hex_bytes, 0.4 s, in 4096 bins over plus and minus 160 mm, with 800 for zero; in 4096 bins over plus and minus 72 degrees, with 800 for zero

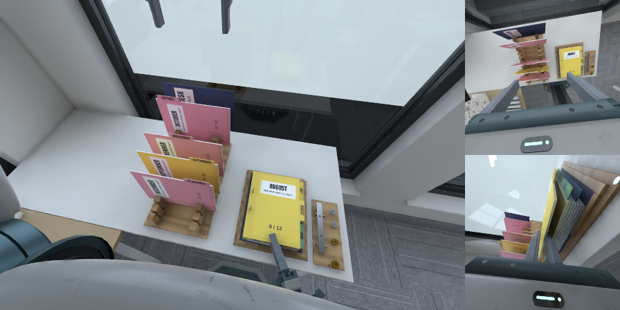R 148 765 168, -23 4 97, 3 100 -3, 14. L -81 163 440, 0 100 0, 98 0 -20, 128. Base. Head 12 54. Camera 819, 0 82 58, 100 0 0

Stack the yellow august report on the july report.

88F8045BF800800800E467FC8007FE800800800000800800800800800
